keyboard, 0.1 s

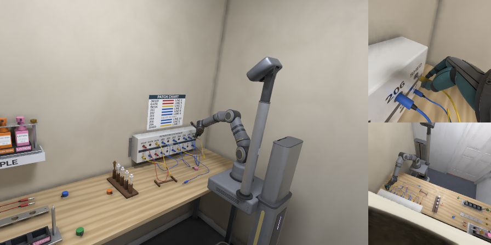R 170 585 1719, -39 84 37, 69 0 72, 4, tips 12 28 105, 13 52 106, 6 38 52. Base. Camera 777, 3 26 96, 99 -11 0

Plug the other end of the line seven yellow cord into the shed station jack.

> z2 index 0 1 0
